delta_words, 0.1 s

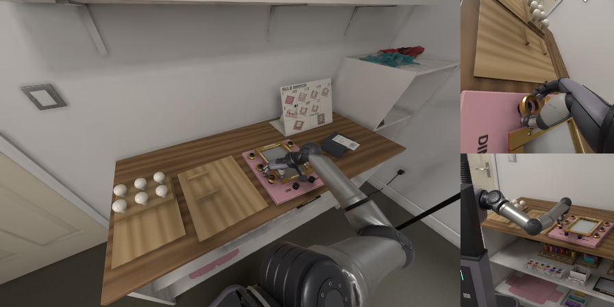R 185 538 424, 0 100 2, -93 -1 37, 42, tips 12 11 105, 20 65 106, 5 66 105, -8 34 54. Base. Head -40 43. Camera 600, 0 68 73, 100 0 0

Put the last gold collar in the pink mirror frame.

R left 1 tipnear 1 close 16t500504500i500498500m500498500r500500500
